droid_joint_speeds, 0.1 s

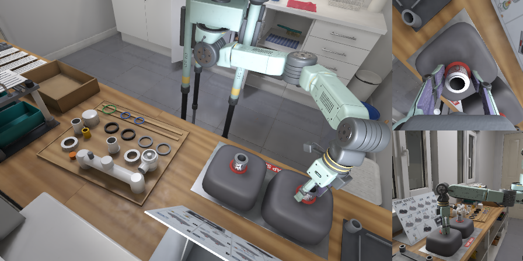R joints -76 99 86 66 83 97 147, 689 431 113, 0 0 -100, 67 -74 0, 56. Torso joints 610. Base. Camera 1087 167 659, -68 -15 -72, -29 95 7

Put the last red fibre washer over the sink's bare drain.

[0.00, -0.04, 0.03, 0.01, 0.03, -0.04, 0.00, 0.55, 0.000, 0.000, 0.000, 0.00]
